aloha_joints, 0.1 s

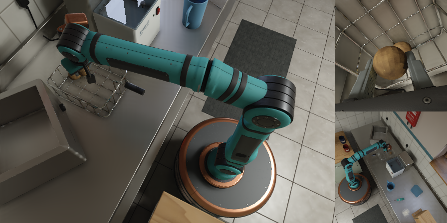R joints 37 4 90 -10 68 31, 603 -450 1025, 14 -31 -94, 91 42 0, 44. Camera 497 93 1744, -18 -36 -92, -94 33 6
[0.642, 0.065, 1.574, -0.175, 1.195, 0.538, 0.40]

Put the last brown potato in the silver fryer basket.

[0.641, 0.065, 1.643, -0.181, 1.126, 0.552, 0.33]
